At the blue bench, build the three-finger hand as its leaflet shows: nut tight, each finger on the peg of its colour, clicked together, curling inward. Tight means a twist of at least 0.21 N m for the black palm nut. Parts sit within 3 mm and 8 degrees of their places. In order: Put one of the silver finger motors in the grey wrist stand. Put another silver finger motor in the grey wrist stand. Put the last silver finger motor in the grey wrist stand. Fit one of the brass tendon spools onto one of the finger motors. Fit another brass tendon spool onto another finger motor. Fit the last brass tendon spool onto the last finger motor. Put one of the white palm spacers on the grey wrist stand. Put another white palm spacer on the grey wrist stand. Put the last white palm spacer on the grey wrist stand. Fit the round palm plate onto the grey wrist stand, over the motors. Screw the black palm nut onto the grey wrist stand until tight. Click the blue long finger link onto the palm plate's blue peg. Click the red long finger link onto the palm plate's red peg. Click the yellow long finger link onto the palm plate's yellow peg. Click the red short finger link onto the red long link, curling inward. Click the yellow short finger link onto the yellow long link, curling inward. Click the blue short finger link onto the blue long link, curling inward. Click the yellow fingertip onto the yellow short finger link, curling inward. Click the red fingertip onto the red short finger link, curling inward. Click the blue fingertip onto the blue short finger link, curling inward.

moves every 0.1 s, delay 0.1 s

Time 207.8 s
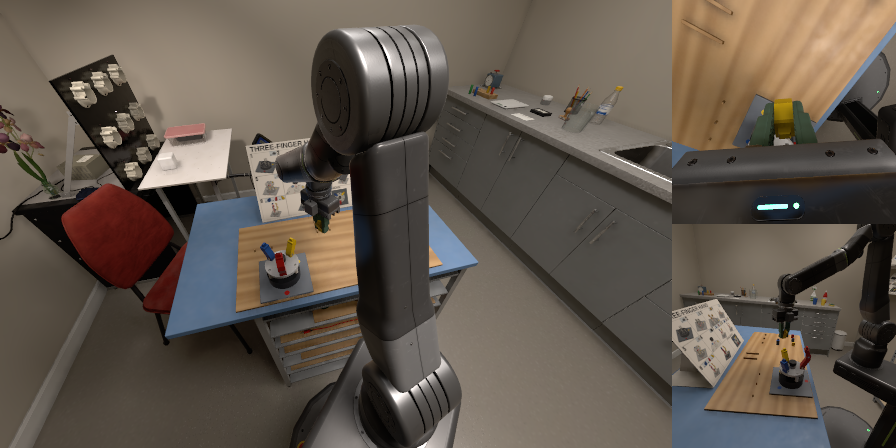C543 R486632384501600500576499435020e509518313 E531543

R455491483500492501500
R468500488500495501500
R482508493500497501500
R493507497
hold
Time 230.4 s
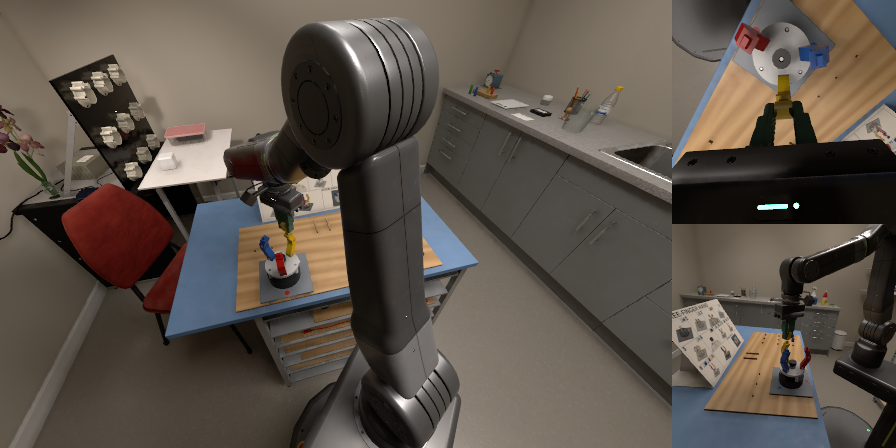C543 R465622375500600500416500555020e505516306 E531543

R501502500501499500500
R501504500501498500500
R501505499
R502505499
R501504499
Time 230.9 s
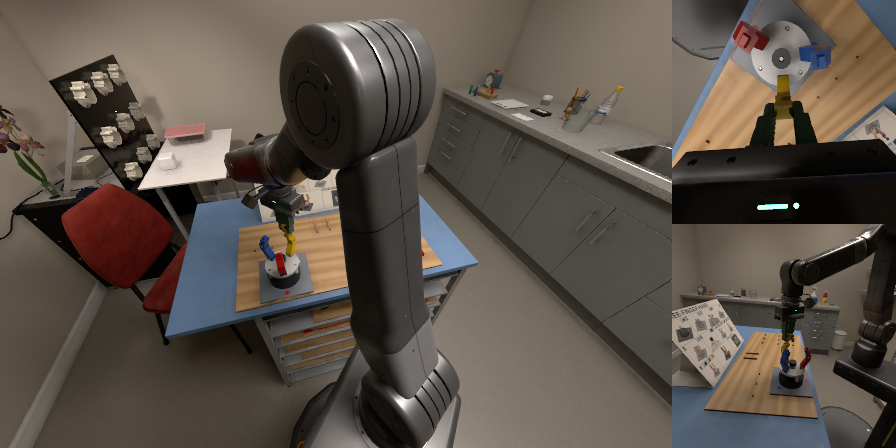C543 R465624375500600500416500554020e505517306 E531543

R501504500
R501505500
R501505500
R501506499
R501507499
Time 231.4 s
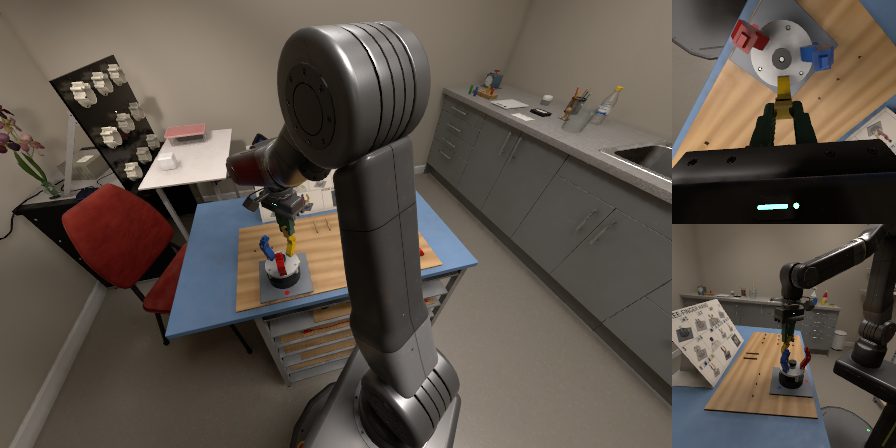C543 R465626375500600500416500554020e504517308 E531543

R501509500
R501510500
R500508499
R500510499
hold
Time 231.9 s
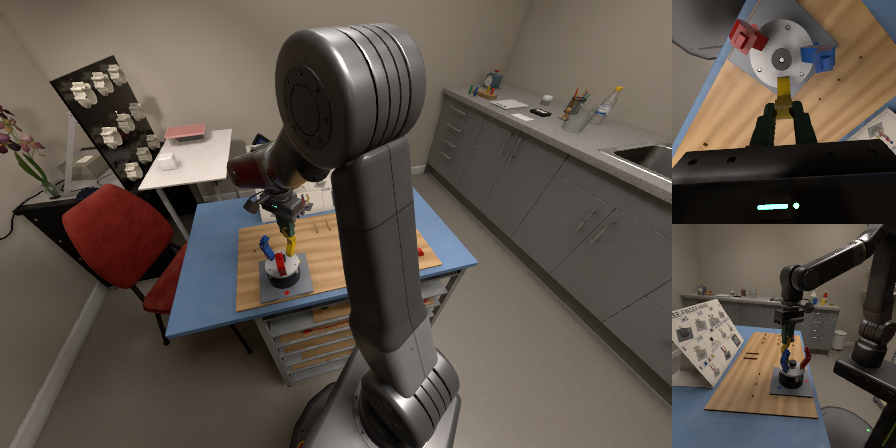C543 R465627375500600501416500554020e503518308 E531543

hold
R501506500
R501502500
R501500499
R501498499
hold
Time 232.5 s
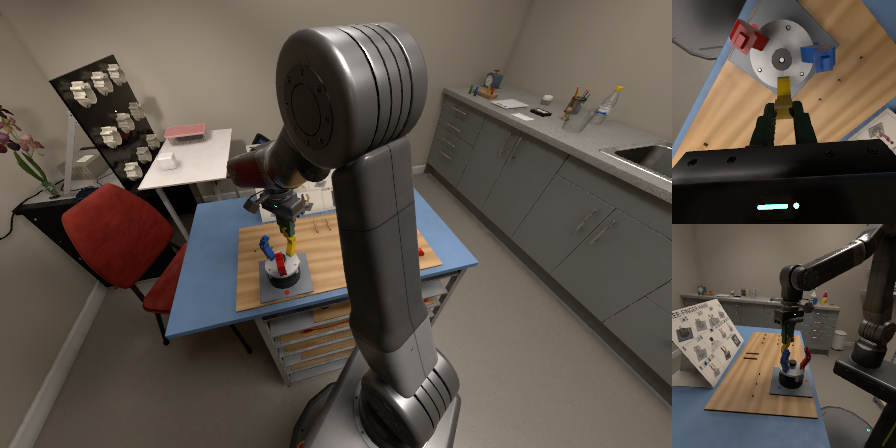C543 R465627375500600500416500554020e504517308 E531543

hold
R501498500500500500511
hold
hold
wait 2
R500500499
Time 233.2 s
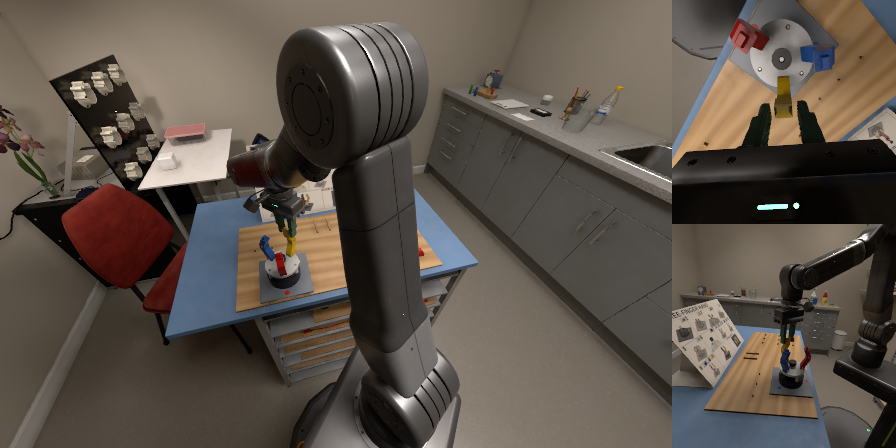C543 R465626375500600500416500554031e504517308 E531543

R500492499
R501479499
R511473500500501500512
R529479503500503500500
R543493505500505500500
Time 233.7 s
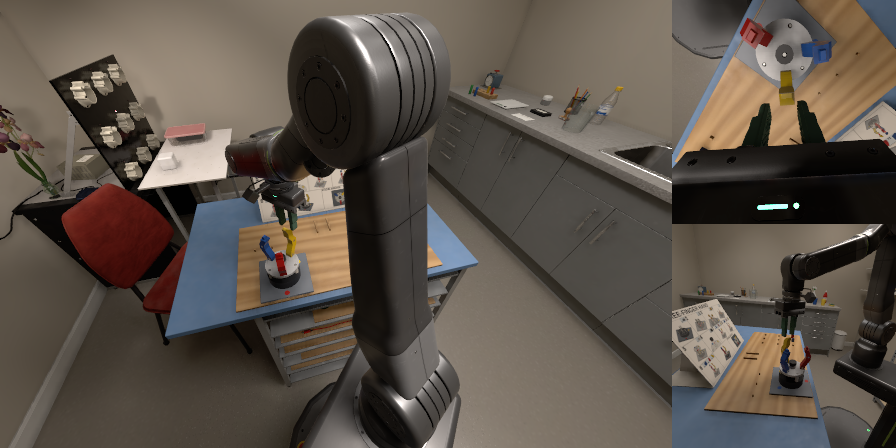C543 R468618375500600500416500554031e507516305 E531543

R549508506500507500500
R550517506500508500500
R550519506500509500500
R551519506500509500500
R551519505500510499500
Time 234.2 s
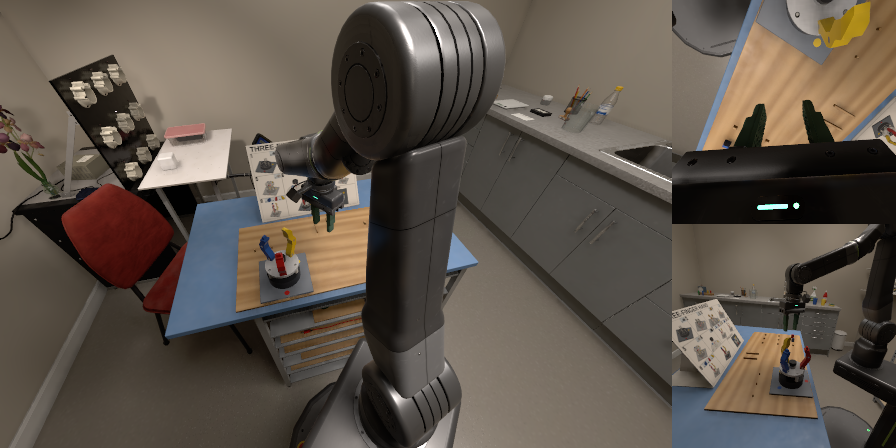C543 R494624379499600500425500566043e515514305 E531543

R551519505500511499500
R551518506501511499500
R551519506501511500500
R550519506500511500500
R550519506500511499500
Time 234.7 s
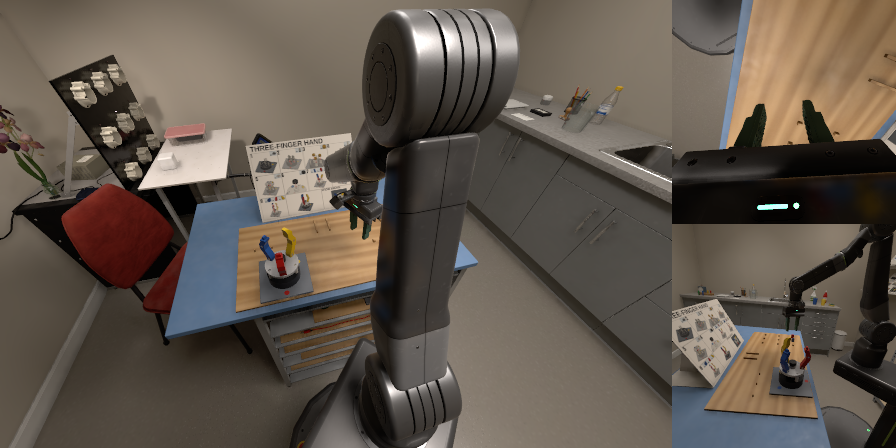C543 R521635382499600500439499579043e521515311 E531543

R550519506500511499500
R551519506500511499500
R551519506500511499500
R550519506500511500500
R550519506500510500500
